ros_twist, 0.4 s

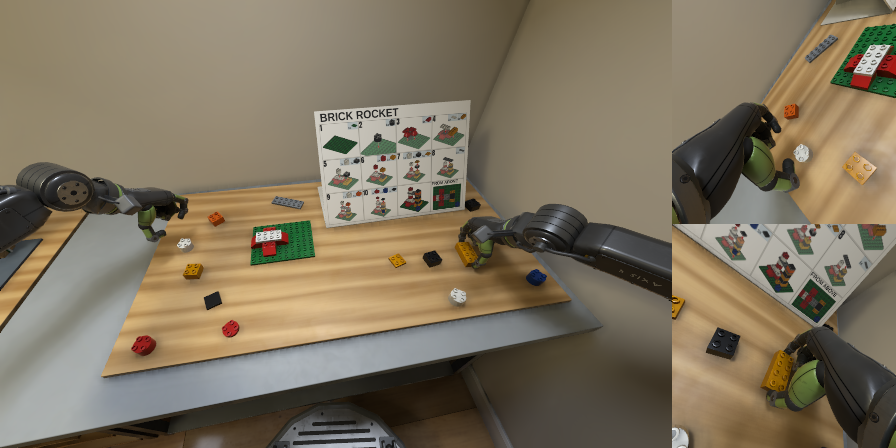R 471 -346 32, 0 1 -100, 100 6 0, 38, tips 15 11 124, 15 84 125, 7 43 73, -9 40 65, -21 39 59. L 521 371 92, 0 0 -100, -94 34 0, 27, tips 16 -18 106, 16 -77 108, 6 -44 74, -10 -40 66, -22 -39 59. Base. Head -2 46. Camera 102 -3 525, 69 -2 -72, -3 -100 0

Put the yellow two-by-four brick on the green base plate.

right_twist: {linear: {x: -0.002, y: 0.000, z: 0.061}, angular: {x: 0.00, y: 0.00, z: 0.00}}
right_gripper: {position: 0.022}
right_thumb: {thumb_x: 0.003, thumb_y: 0.036, thumb_z: -0.015}
right_index: {index_x: 0.003, index_y: -0.033, index_z: -0.015}
right_middle: {middle_x: 0.000, middle_y: 0.000, middle_z: -0.006}
right_ring: {ring_x: 0.000, ring_y: 0.000, ring_z: -0.006}
right_little: {little_x: 0.002, little_y: 0.003, little_z: -0.006}
left_twist: {linear: {x: 0.000, y: 0.000, z: 0.000}, angular: {x: 0.00, y: 0.00, z: 0.00}}
left_gripper: {position: 0.028}
left_thumb: {thumb_x: 0.000, thumb_y: 0.000, thumb_z: 0.000}
left_index: {index_x: 0.000, index_y: 0.000, index_z: 0.000}
left_middle: {middle_x: 0.000, middle_y: 0.000, middle_z: 0.000}
left_ring: {ring_x: 0.000, ring_y: 0.000, ring_z: 0.000}
left_little: {little_x: 0.000, little_y: 0.000, little_z: 0.000}
cmd_vel: {linear: {x: 0.000, y: 0.000}, angular: {z: 0.000}}
head: {pan: 0.00, tilt: 0.00}
